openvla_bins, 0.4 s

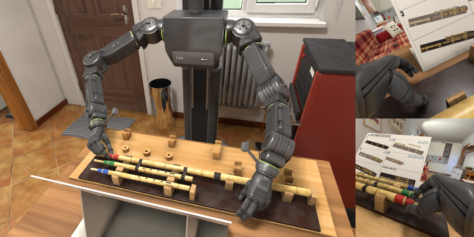R -247 132 830, 55 84 1, -27 18 -95, 4, tips 12 27 104, 14 49 105, 5 37 55, -8 35 49, -18 34 44. L 183 252 665, -35 77 54, 28 -46 84, 52, tips 13 -7 104, 20 -71 105, 5 -71 105, -8 -34 55, -18 -33 50. Base. Camera 632, -4 -82 -57

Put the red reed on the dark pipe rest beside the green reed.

129 128 127 128 128 128 0 128 125 129 127 130 129 128 128 128 128 128 128 128 128 128 128 128 128 128 128 128 171 128 128 128 128 128 128 128 128 128 128 128 128 128 128 128 128 128 128
